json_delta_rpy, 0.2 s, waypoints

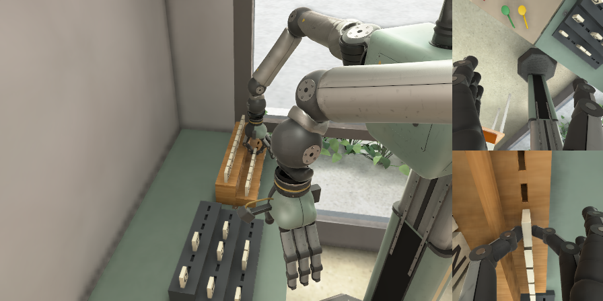R 216 -633 868, 0 -1 -100, -88 48 0, 6, tips 0 -13 144, 23 79 145, 0 11 146, -23 79 145. L 478 164 1250, 0 0 -100, 0 -100 0, 126, tips 0 76 145, 23 -74 147, 0 -74 147, -23 -74 147. Base. Camera 712 567 1796, -24 -78 -58, -95 31 -2

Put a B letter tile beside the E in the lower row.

{"right": {"position": {"x": 0.3, "y": -0.1, "z": 0.8}, "grip": 0.00, "thumb": {"thumb_x": 0.0, "thumb_y": -1.0, "thumb_z": 0.0}, "index": {"index_x": 0.0, "index_y": -0.1, "index_z": 0.1}, "middle": {"middle_x": 0.0, "middle_y": -1.0, "middle_z": 0.0}, "ring": {"ring_x": 0.0, "ring_y": -0.3, "ring_z": 0.2}}, "left": {"position": {"x": 0.1, "y": 0.0, "z": -0.1}, "rotation": {"roll": -0.1, "pitch": -0.1, "yaw": 0.0}}, "base": {"forward": 0.0, "left": -0.1, "turn_left": 0.0}}
